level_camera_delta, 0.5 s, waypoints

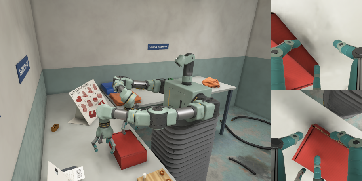R -35 580 931, 0 97 24, 45 21 -87, 77, tips 0 -44 147, 38 22 147, -43 27 147. L -168 627 792, -3 100 5, -91 0 -42, 86, tips 0 51 147, 44 -25 147, -44 -25 147. Base. Camera 701, 0 33 94, 100 -2 0

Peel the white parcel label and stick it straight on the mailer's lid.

R469446615500500500497t500500500i500500500m504496499 L482476451478529514481t500492499i492505499m508505499 B500500500
